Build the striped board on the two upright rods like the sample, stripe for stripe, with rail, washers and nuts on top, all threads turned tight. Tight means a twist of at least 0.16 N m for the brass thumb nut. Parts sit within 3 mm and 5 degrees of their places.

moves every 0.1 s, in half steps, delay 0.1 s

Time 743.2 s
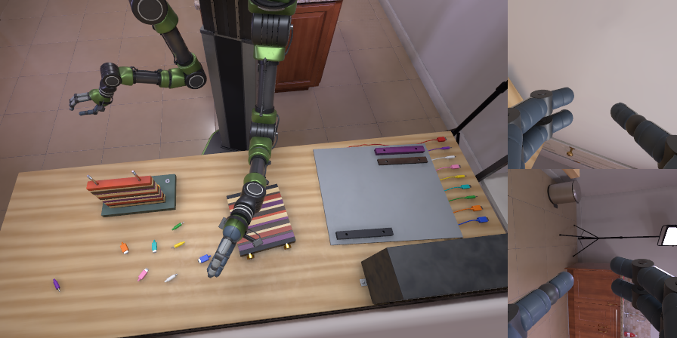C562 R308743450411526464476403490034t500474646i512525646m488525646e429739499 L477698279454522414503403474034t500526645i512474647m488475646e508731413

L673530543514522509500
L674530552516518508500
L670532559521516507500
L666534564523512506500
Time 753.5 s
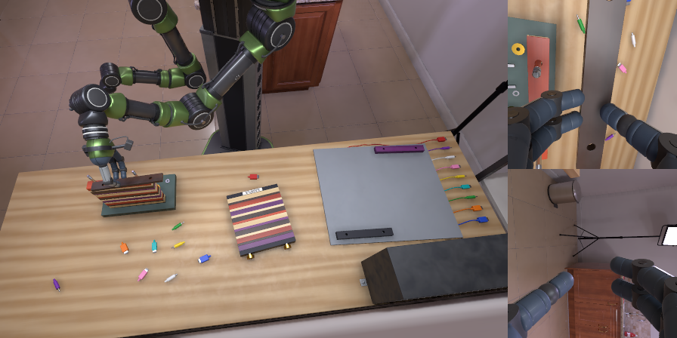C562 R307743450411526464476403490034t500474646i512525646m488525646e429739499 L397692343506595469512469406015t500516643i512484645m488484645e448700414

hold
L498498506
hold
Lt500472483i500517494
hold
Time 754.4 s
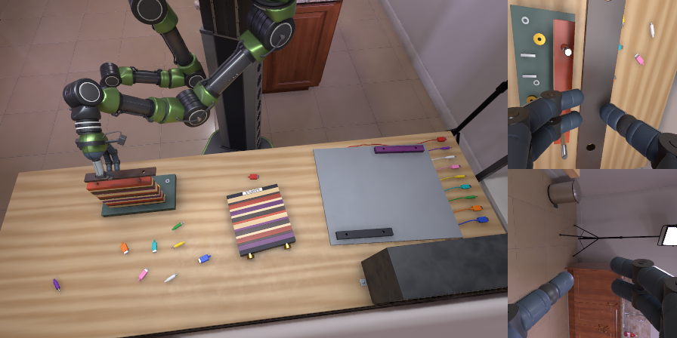C562 R308743450411526464476403490034t500474646i512525646m488525646e429739500 L392693348503597474512474404015t500515643i512484646m488484645e445697415

L442518527497500501500
L459520520497500501500
L479524512
L494526504
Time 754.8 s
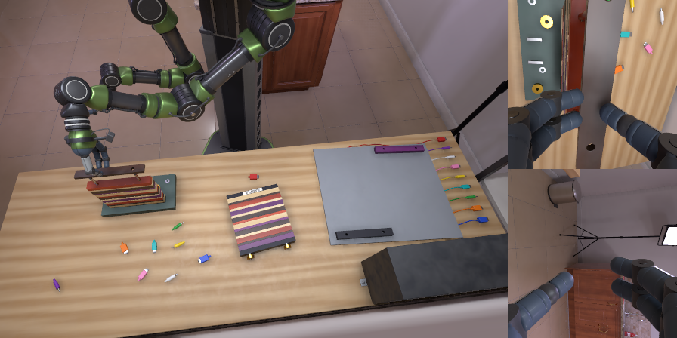C562 R307743450411526464476403490034t500474646i512525646m488525646e429739499 L381696352503596473512472405015t500515643i512484646m488484645e441695418

L501528503
L504528501
L501526503
L501526503
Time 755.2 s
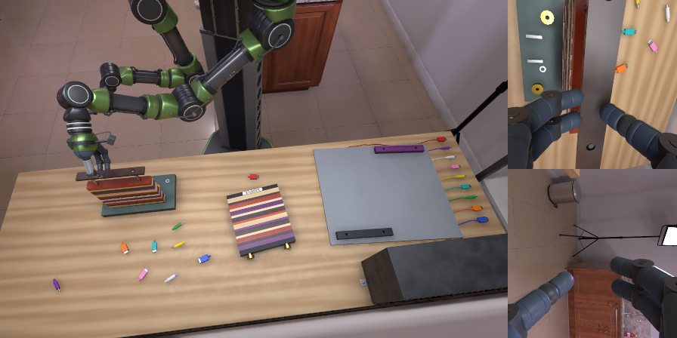C562 R308743450411526464476403490034t500474646i512525646m488525646e429739500 L380701352503596472512472405015t500515643i512484646m488484645e442697419

L503520503
hold
L504502501
hold
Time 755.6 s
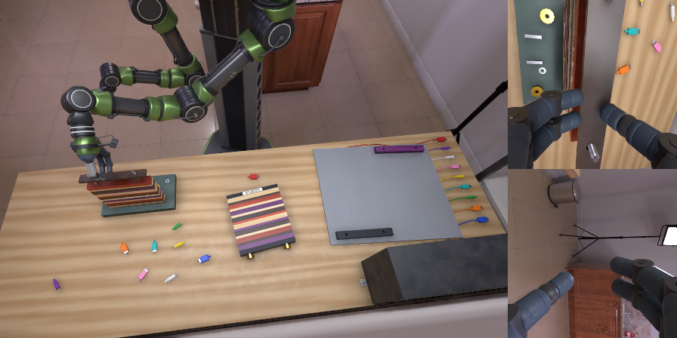C562 R307743450411526464476403490034t500474646i512525646m488525646e429739500 L380705353503596472512472405015t500515643i512484646m488484645e443699420

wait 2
L503508499506500502500
L503518497512500502500
L503532497512500502500
L503538499
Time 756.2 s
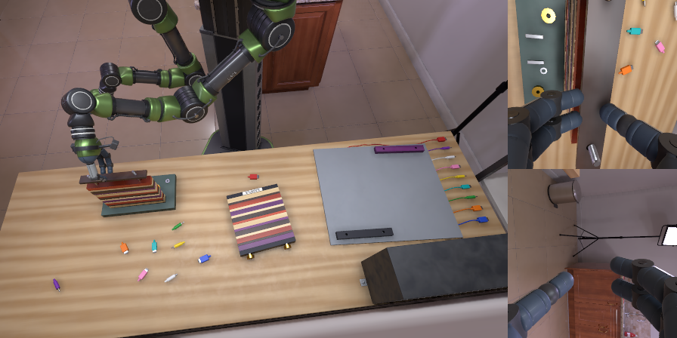C562 R308743450411526464476403490034t500474646i512525646m488525646e429739500 L380706352502597475512475404015t500515643i512484646m488484645e443698419

L504540501t500472482m500517494
L503532503
L504520501
hold
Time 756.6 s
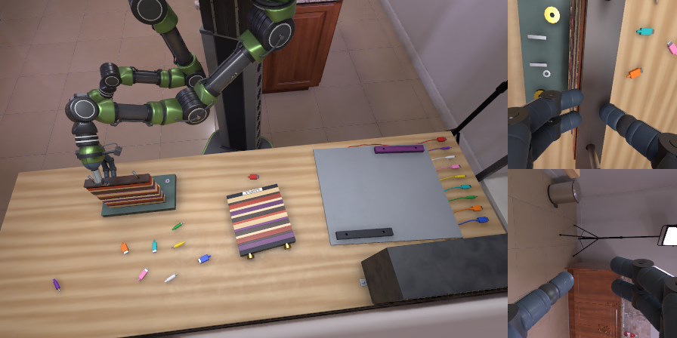C562 R308743450411526464476403490034t500474646i512525646m488525646e429739500 L380713352502598478512478403015t500515642i512483646m488483646e445700419

hold
Lt500478488i500515495m500514495
Lt500492497i500505499m500505499
Lt500501500i500499500m500499500
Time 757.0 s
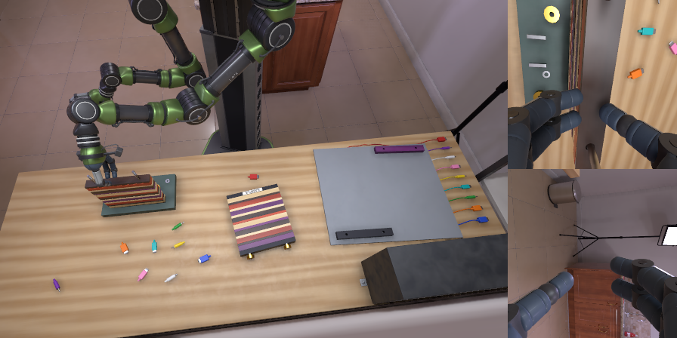C562 R308743450411526464476403490034t500474646i512525646m488525646e429739500 L380714352502598478512478403015t500515642i512483646m488483646e445701419

Lt500502500i500498500m500498500
Lt500503500i500496500m500496500
Lt500504500i500496500m500496500
hold
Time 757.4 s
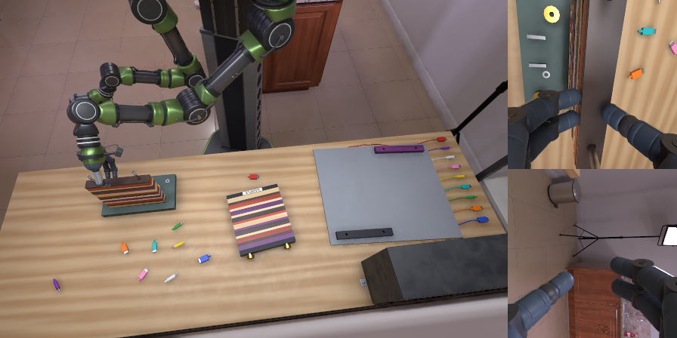C562 R307743450411526464476403490034t500474646i512525646m488525646e429739500 L380714352502598478512478403020t500517642i512480646m488480646e445701419

Lt500504500
L502492501502500501500
L502458501518500502500
L507422492531500502500t500501501i500498500m500498500
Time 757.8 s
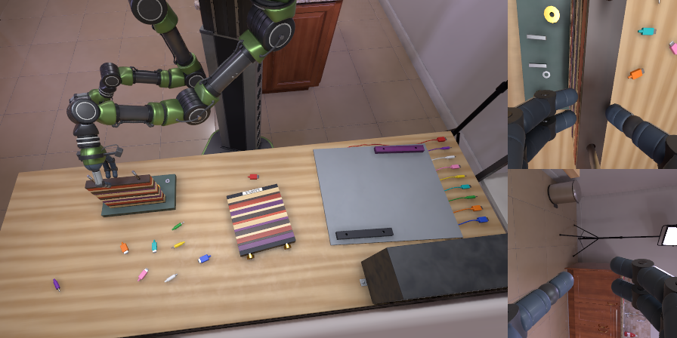C562 R308743450411526464476403490034t500474646i512525646m488525646e429739500 L380714352502598479512479403026t500521642i512478646m488478646e445701419

L530414453519504494500t500502502
L561434411493508483500t500503502i500498500m500498500
L593468375464508475500t500503502
L613492357444506471500i500499500m500499500
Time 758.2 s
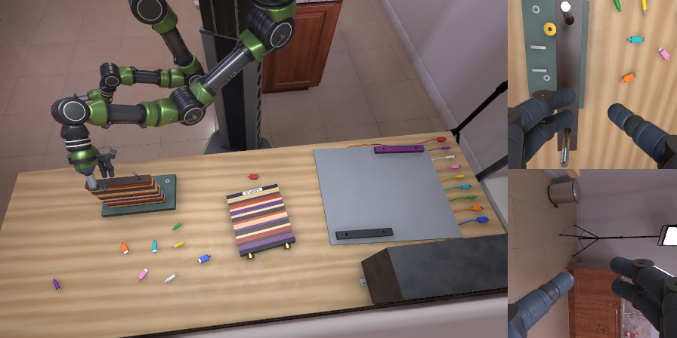C562 R307743450411526464476403490034t500474646i512525646m488525646e429739500 L386701343507599485509485402030t500524644i512476646m488476646e443691411

L632502352436502470500t500502501
L641498355434500470500
L651490363436498472500
L659484372436496472500
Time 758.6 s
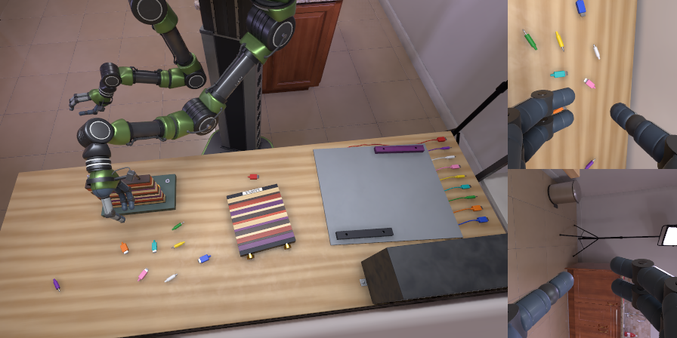C562 R308743450411526464476403490034t500474646i512525646m488525646e430739500 L408701316523585452502450413033t500526645i512475646m488475646e453701408

L668478383439496475500
L673472391440496478500
L682466405442498483500
L687464415444500485500
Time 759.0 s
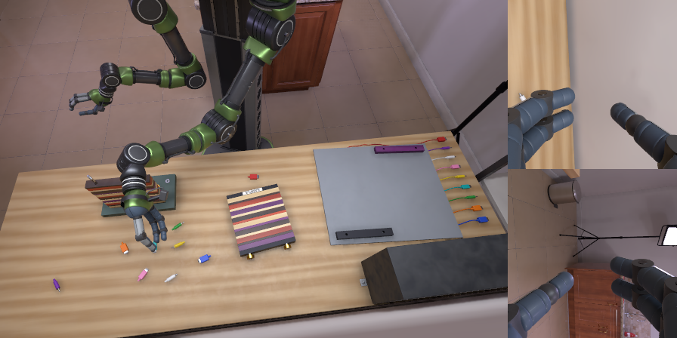C562 R308743450411526464476403490034t500474646i512525646m488525646e429739499 L437696295535559427494423436033t500526645i512475646m488475646e468713407

L693462428448504487500
L697464440451508490500
L702466452456510492500
L706470465463514496500
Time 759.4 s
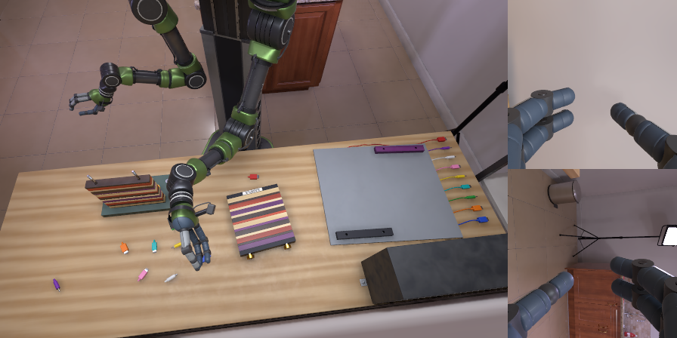C562 R308743450411526464476403490034t500474646i512525646m488525646e429739499 L470689282536531412487408462033t500526645i512475646m488475646e486723407

L707476479469518498500
L709482492477520501500
L711490505484522503500
L707496519492522506500
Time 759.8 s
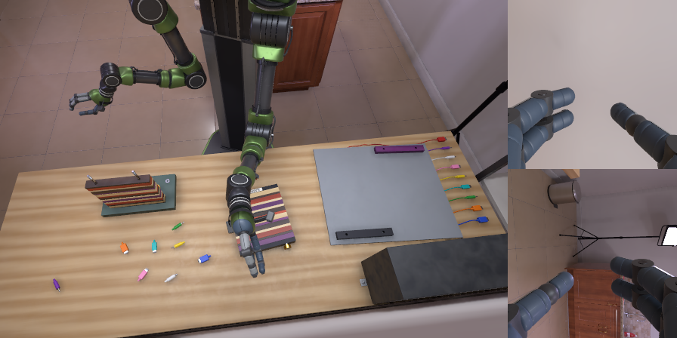C562 R308743450411526464476403490034t500474646i512525646m488525646e429739499 L511685278525514404483403481033t500526645i512475646m488475646e508730413

L688502529497520508500
L662508538504516508500
L650512542508514507500
L659522553516512510500
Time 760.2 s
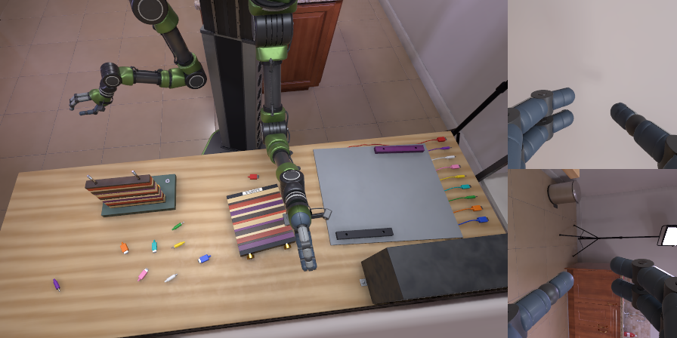C562 R308743450411526464476403490034t500474646i512525646m488525646e429739499 L541687283513516402485403482033t500526645i512475646m488475646e521732417

L674532567521512511500
L682540580525508513500
L681548590529506514500
L673552600534502513500
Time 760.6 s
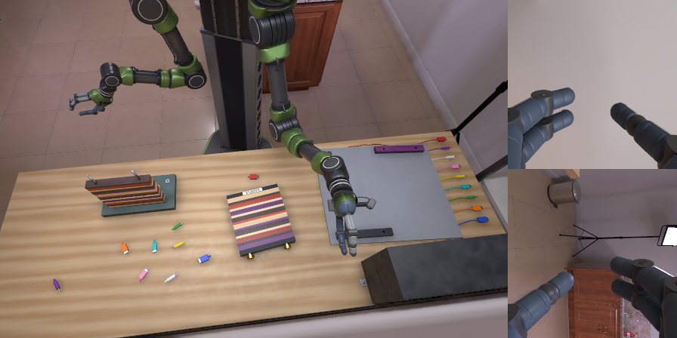C562 R308743450411526464476403490034t500474646i512525646m488525646e429739499 L567692293507528404490405472033t500526645i512475646m488475646e530733420

L668556609538500513500
L659562617540496511500
L652564625540492511500
L644566630543490510500
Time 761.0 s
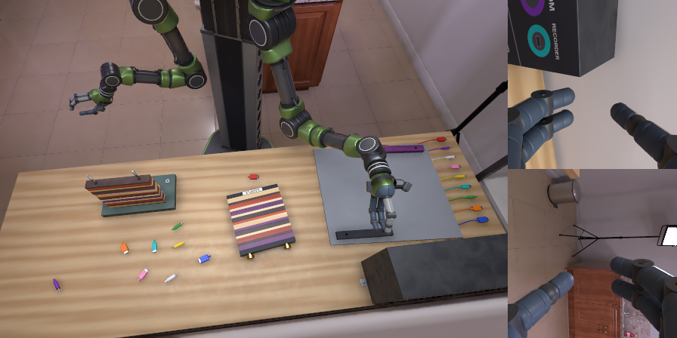C562 R308743450411526464476403490034t500474646i512525646m488525646e429739499 L596703312504548412497412452033t500526645i512475646m488475646e541732425

L637568639544490508500
L627570644546488507500
L619570649546488507500
L610570657548488508500
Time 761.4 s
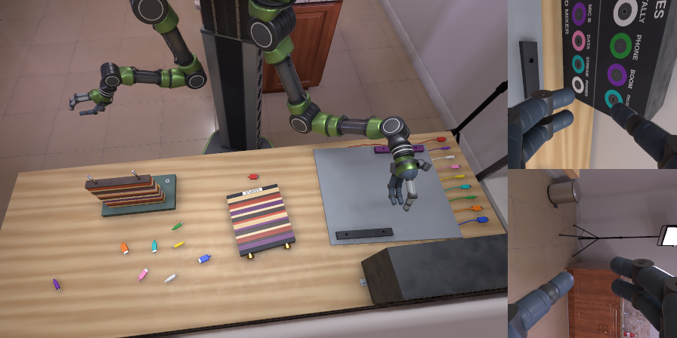C562 R308743450411526464476403490034t500474646i512525646m488525646e429739499 L620716336506569428505428431033t500526645i512475646m488475646e551730431

L602572663551490506500
L591570668551492504500
L581570673553494505500
L574568677553498505500
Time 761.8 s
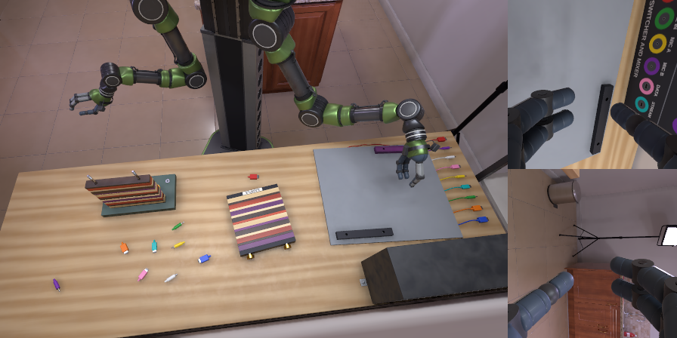C562 R308743450410526464476403490034t500474646i512525646m488525646e429739499 L637730365506587451512451414033t500526645i512475646m488475646e559727436

L562570679555500506500
L552572680555506506500
L540572671553510505500
L527568640545512504500
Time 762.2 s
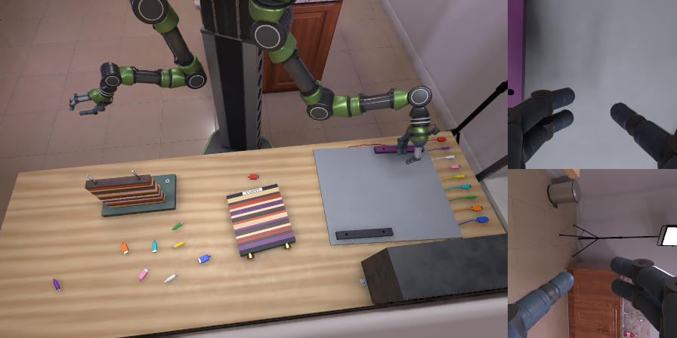C562 R308743450410526464476403490034t500474646i512525646m488525646e429739499 L648743396502598481512481403033t500526645i512475646m488475646e566724443

L515560600532512504500
L505540554518508502500
hold
hold
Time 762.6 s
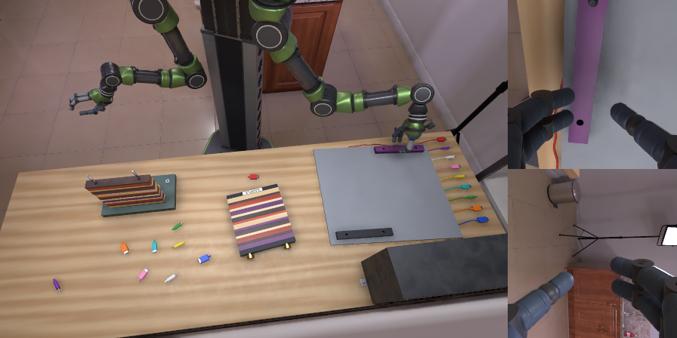C562 R308743450410526464476403490034t500474646i512525646m488525646e429739499 L651752413499600499507499400033t500526645i512475646m488475646e569722446

hold
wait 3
L496498501
hold
hold
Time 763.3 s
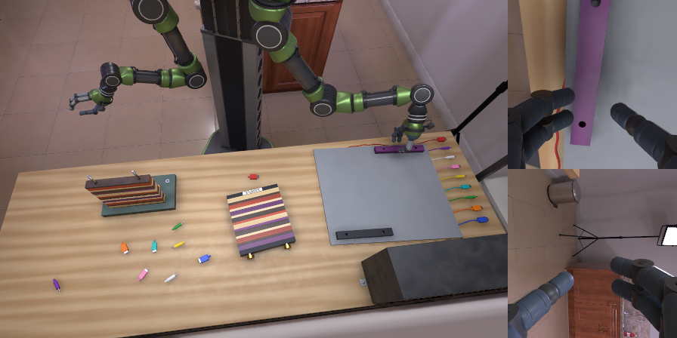C562 R308743450410526464476403490034t500474646i512525646m488525646e429739499 L651753413500600500507500400033t500526645i512475646m488475646e569723446

hold
hold
L499510504500502500500
L502522507502504501500
L503530509
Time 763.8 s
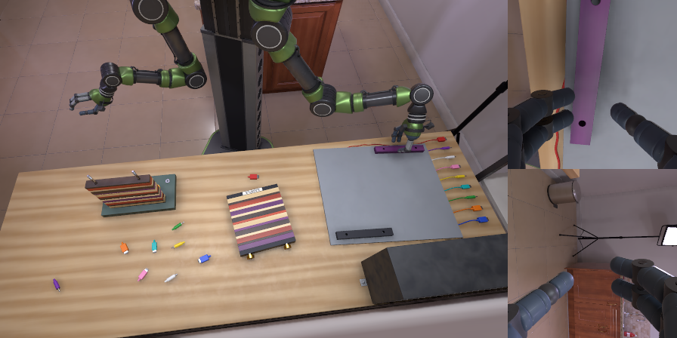C562 R308743450410526464476403490034t500474646i512525646m488525646e429739499 L651753413500600500506500400033t500526645i512475646m488475646e569723446

L503528509501504498500
L499526508
L498528506
L497528503500500500500
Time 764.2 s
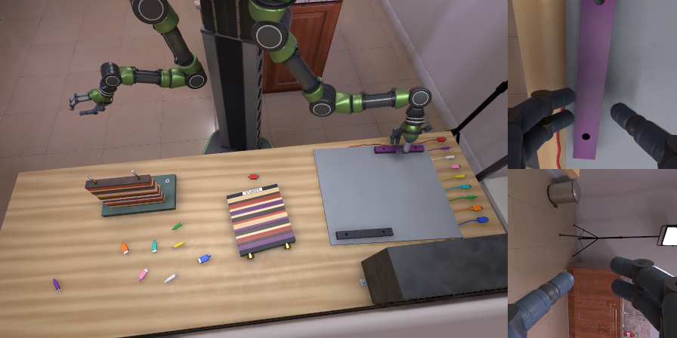C562 R308743450410526464476403490034t500474646i512525646m488525646e429739499 L651758415500600500504500400033t500526645i512475646m488475646e568723447

L499526502
L499518502
hold
hold
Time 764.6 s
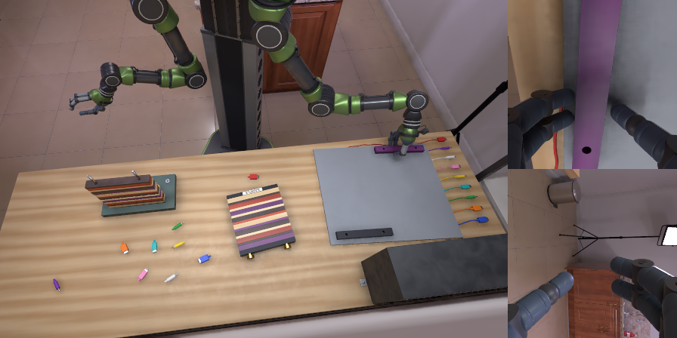C562 R308743450410526464476403490034t500474646i512525646m488525646e429739499 L651763415500600500504500400033t500526645i512475646m488475646e567724447

hold
Lt500496500i500503500m500503500
Li500504500m500504500
Lt500495500i500504500
Lt500495500i500504500m500504500
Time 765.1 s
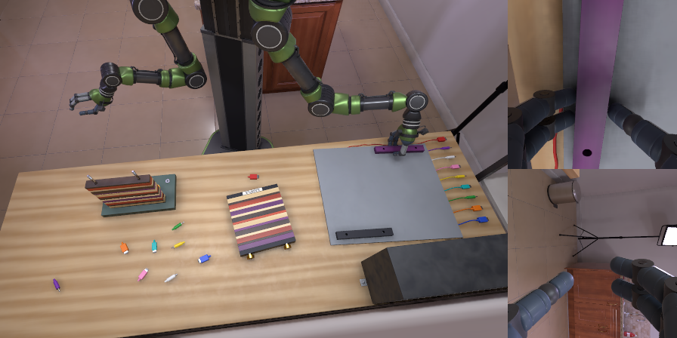C562 R308743450410526464476403490034t500474646i512525646m488525646e429739499 L651763415500600500504500400026t500522645i512478646m488478646e567724447

Lt500501500i500504500m500504500
Lt500497499i500502500m500502500
Lt500489496i500508498m500508498
Lt500480492i500513495m500512495
L498492499t500479491i500515494m500515494
L497462495498500499500t500480492i500517494m500516494
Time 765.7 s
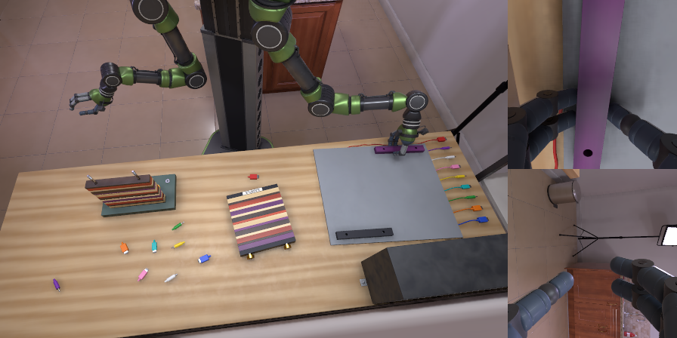C562 R308743450410526464476403490034t500474646i512525646m488525646e429739499 L651763415500600500504500400023t500520645i512480647m488480646e567724447

L497430482492498499500
L494410437474496496500
L489408387456492492500
L481414348442490489500
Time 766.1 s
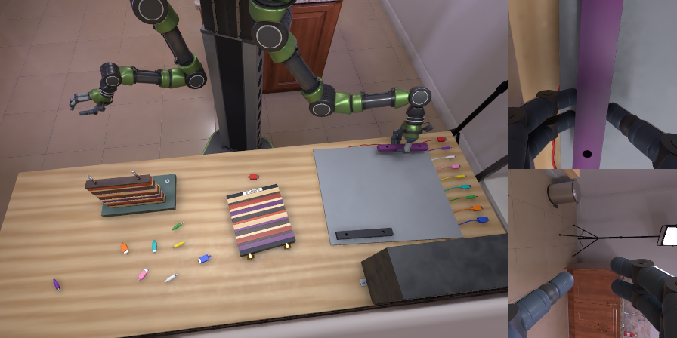C562 R308743450410526464476403490034t500474646i512525646m488525646e429739499 L651754411501600495505495400022t500519644i512480646m488480646e568723447

L473416335436490489500
L462416331436492491500
L455414333437494494500
L445410336438494496500
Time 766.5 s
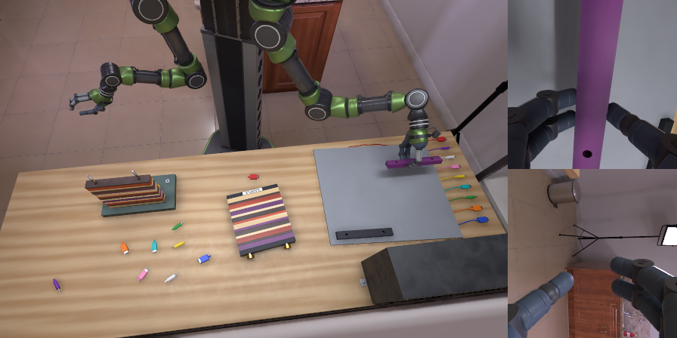C562 R308743450410526464476403490034t500474646i512525646m488525646e429739499 L648740383508592462509461408022t500519644i512480646m488480646e564726443

L438408340440496497500
L429408346441496499500
L422406349441496499500
L412406354443494500500
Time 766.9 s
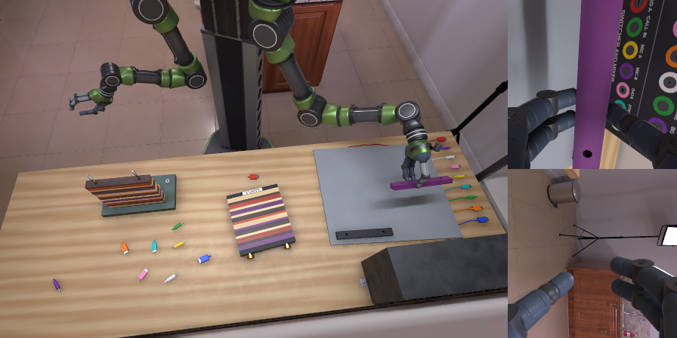C562 R308743450410526464476403490034t500474646i512525646m488525646e429739499 L638724354511573433510432428022t500519644i512480646m488480646e557728437

L404406358445494501500
L394408363449492502500
L386410369451492502500
L375414376455490502500
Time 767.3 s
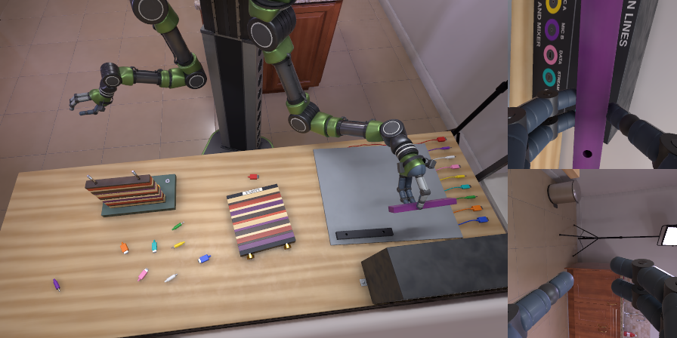C562 R308743450410526464476403490034t500474646i512525646m488525646e429739499 L622708328514548413513412454022t500519644i512480646m488480646e549731431

L365420381457488502500
L353424390461486502500
L344430399465484503500
L334438411471480505500
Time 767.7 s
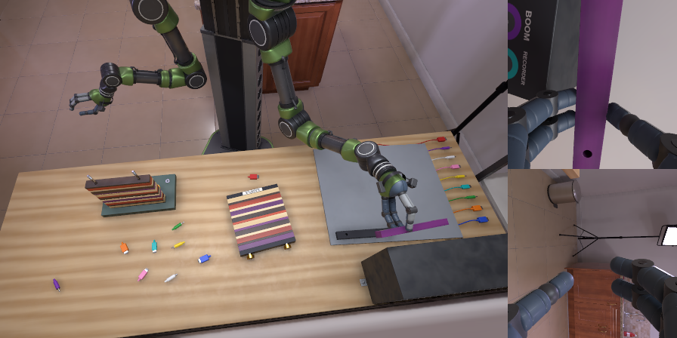C562 R308743450410526464476403490034t500474646i512525646m488525646e429739499 L600693306520525405516404478022t500519644i512480646m488480646e538732424

L326444421475480504500
L317452435483478507500
L311458447489478507500
L304472462497478509500
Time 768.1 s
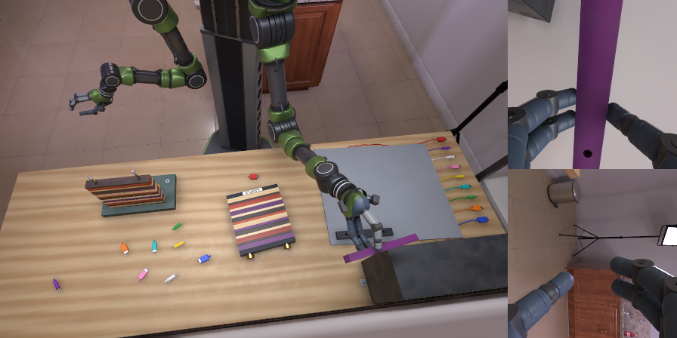C562 R308743450410526464476403490034t500474646i512525646m488525646e429739500 L571684290530511405520402495022t500519644i512480646m488480646e526732418

L301482476503478511500
L299492490508478513500
L300500500514480515500
L302508512521484518500
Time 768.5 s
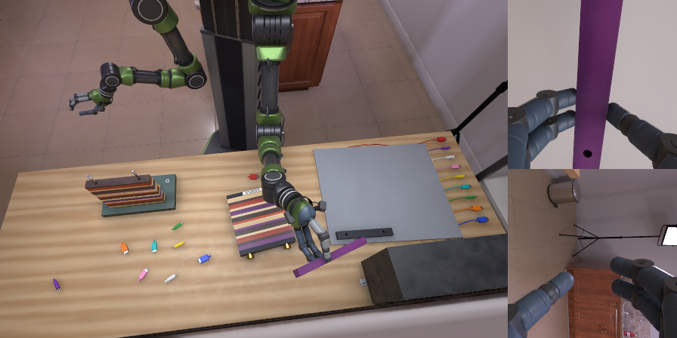C562 R308743450410526464476403490034t500474646i512525646m488525646e429739499 L533680284543515411528404498022t500519644i512480646m488480646e508729410

L305516523528488518500
L306522532534494518500
L310526540538498519500t500482493i500518493m500517494
L311528547544502519500
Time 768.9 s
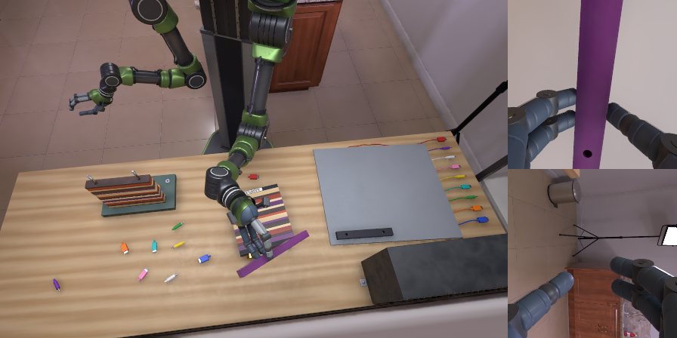C562 R308743450410526464476403490034t500474646i512525646m488525646e429739499 L499684288547533418538409485022t500519644i512480646m488480646e491723406

L315532554549506518500
L317532563551510517500
L320530571553516518500
L325526576556520517500
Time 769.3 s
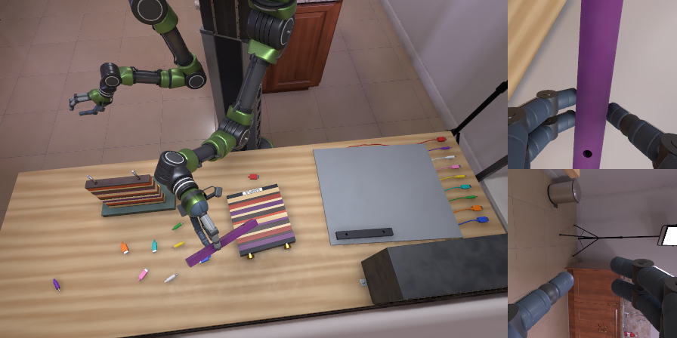C562 R308743450410526464476403490034t500474646i512525646m488525646e429739499 L471690295541557428546419463022t500519644i512480646m488480646e479718404

L328522584558524515500
L332518591560530516500
L336512599562534517500
L340502607563538515500
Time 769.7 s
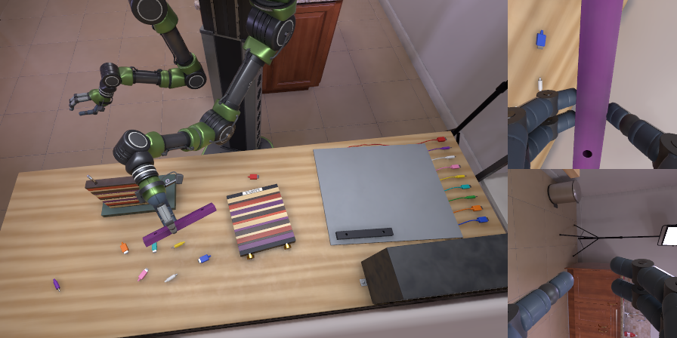C562 R308743450411526464476403490034t500474646i512525646m488525646e429739499 L440695309526581447545442433022t500519644i512480646m488480646e465709404

L346494613563542515500
L355484618561544514500
L368478618558544515500
L391478605548538514500
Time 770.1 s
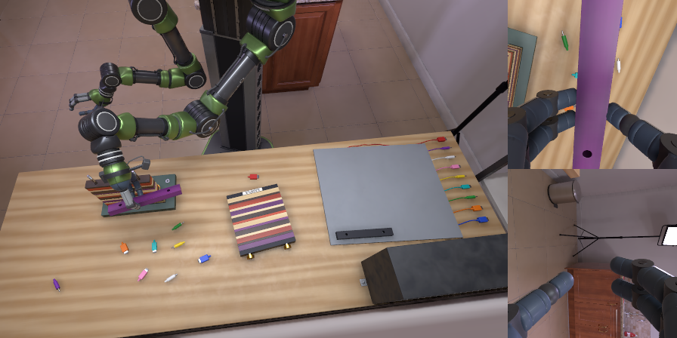C562 R307743450411526464476403490034t500474646i512525646m488525646e429739499 L411696329509597477530475408022t500519644i512480646m488480646e453697404

L420482581534528511500
L454490548521516507500
L480494521
hold
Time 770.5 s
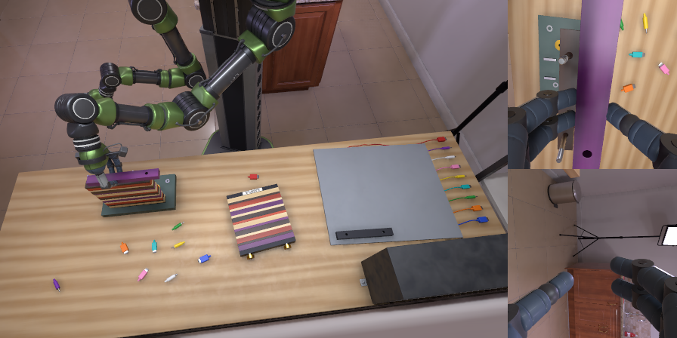C562 R307743450411526464476403490034t500474646i512525646m488525646e429739500 L395693345501600499512499401022t500519644i512480646m488480646e446689405

hold
hold
hold
hold
hold
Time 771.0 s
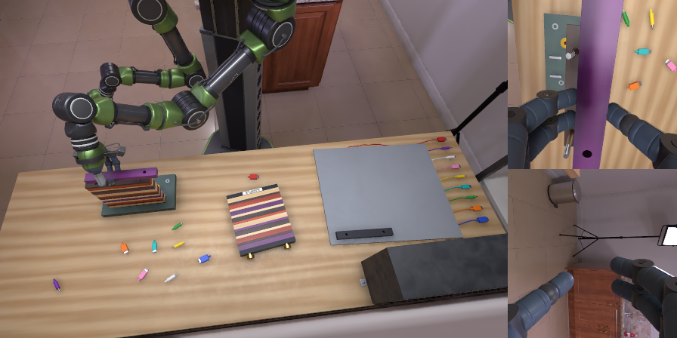C562 R308743450411526464476403490034t500474646i512525646m488525646e430739500 L394693345500600501511500401022t500519644i512480646m488480646e446689405

L508498503
hold
hold
hold
hold
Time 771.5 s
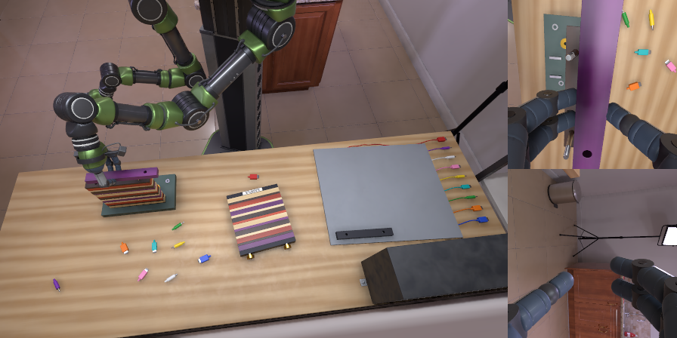C562 R308743450411526464476403490034t500474646i512525646m488525646e429739499 L394693345500600500512500401022t500519644i512480646m488480646e446689405

L482502511
L460506518t500483494
L438510528501500498500
L433512530
L444514528
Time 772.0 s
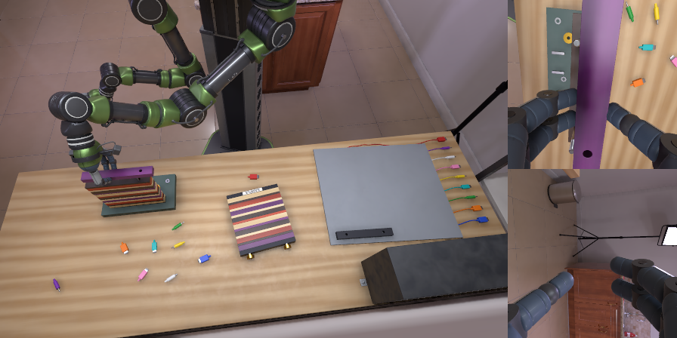C562 R308743450411526464476403490034t500474646i512525646m488525646e429739499 L389694347501600501512501401022t500520645i512480646m488480646e444687407

L465518518
L484522509
L497526503
L501528503500500500500
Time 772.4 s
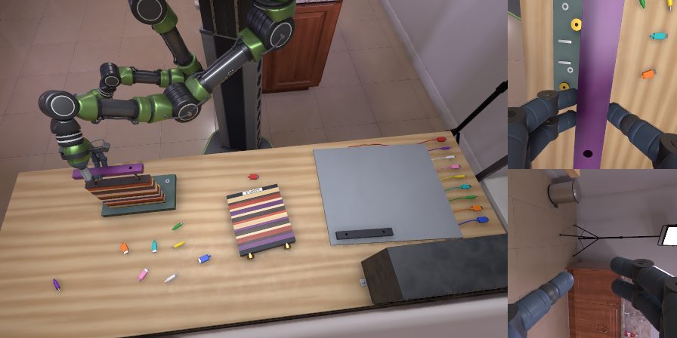C562 R307743450411526464476403490034t500474646i512525646m488525646e430739500 L380697351501600501512501401022t500520645i512480646m488480646e441684409

L502528501
L501526503
L503524503
L503516503
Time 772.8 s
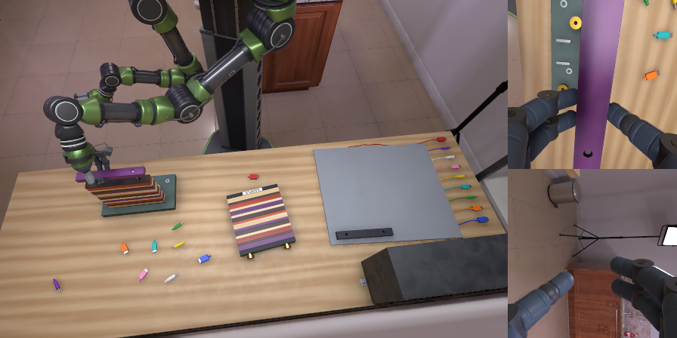C562 R308743450411526464476403490034t500474646i512525646m488525646e430739500 L380702351501600501512501401022t500520645i512480646m488480646e441687410

hold
hold
hold
L503506499502500501500
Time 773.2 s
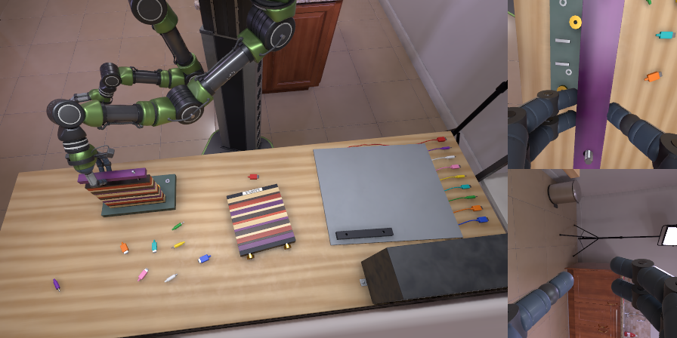C562 R308743450411526464476403490034t500474646i512525646m488525646e429739500 L380705351501600501512501401022t500520645i512480646m488481646e442688410

L503514499506500502500
L504522499
L504526501
L504528501
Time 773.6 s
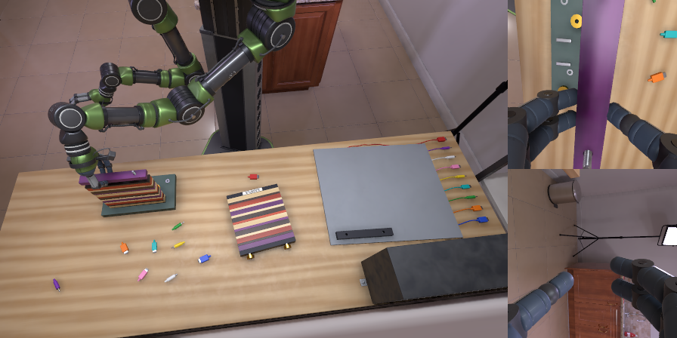C562 R308743450411526464476403490034t500474646i512525646m488525646e429739500 L380708351501600503512503401022t500520645i512480646m488481646e442688410

L504524501
L504516501
hold
hold
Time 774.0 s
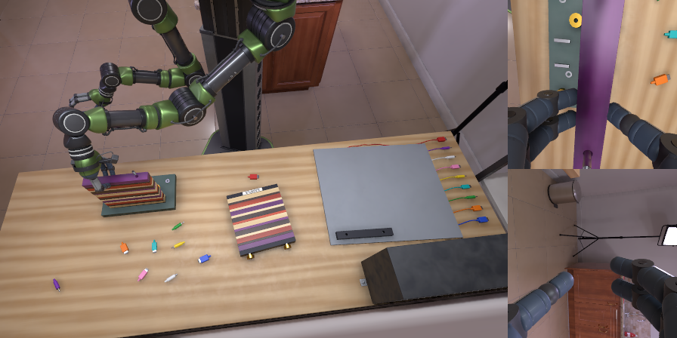C562 R307743450411526464476403490034t500474646i512525646m488525646e429739499 L380712351501600503512503401022t500520645i512480646m488481646e443691410

Lt500486496i500513495m500513496
Lt500495499i500505499m500504499
Lt500501500i500499500m500499500
Lt500502500i500498500m500498500
Lt500503500i500497500m500497500
hold
Lt500502500i500498500m500498500
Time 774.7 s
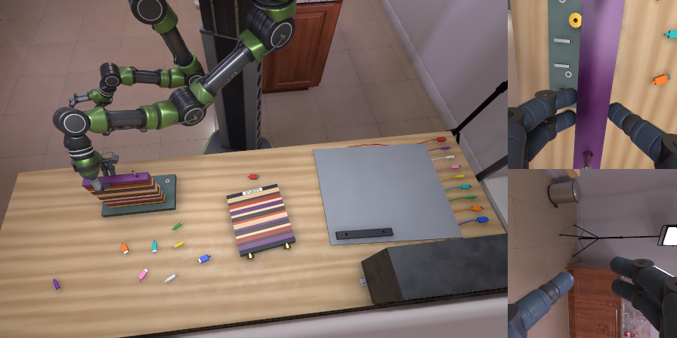C562 R308743450411526464476403490034t500474646i512525646m488525646e429739500 L380712351501600503512503401028t500523645i512478646m488478646e443691410

Lt500502500
L501494503t500502500i500499500m500499500
L501472503498500499500i500499500m500499500
L504448499494498500500i500499500m500499500
L519430481485494495500
